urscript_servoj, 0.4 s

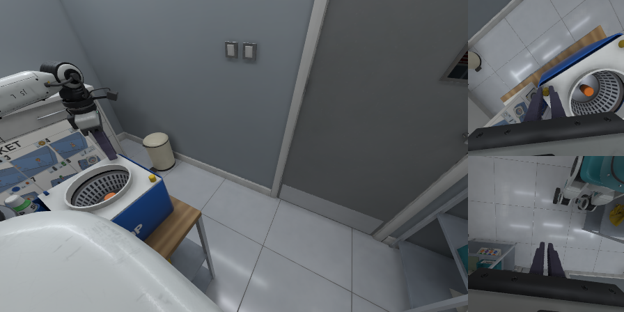R joints 115 64 -88 117 -68 105 -127, 361 -279 310, 0 2 -100, -7 100 2, 9. L joints 79 104 -76 85 -88 93 -40, 277 660 188, 1 0 -100, -36 -93 0, 17. Torso joints 389. Base. Head 34 40. Camera 140 48 567, 63 43 -65, 56 -83 0
servoj([2.0071, 1.1218, -1.5392, 2.0503, -1.1864, 1.8407, -2.2188]) # right
rq_move(238) # right
servoj([1.3803, 1.8127, -1.3285, 1.4866, -1.5282, 1.6220, -0.6920]) # left
rq_move(222) # left
set_torso([0.389])
set_base([0.000, 0.000, 0.0000])
set_head([0.5990, 0.7013])

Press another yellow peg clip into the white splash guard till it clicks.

rq_move(236) # right
servoj([1.3801, 1.8119, -1.3287, 1.4850, -1.5280, 1.6219, -0.6926]) # left
rq_move(192) # left
set_base([0.000, 0.000, -0.0002])
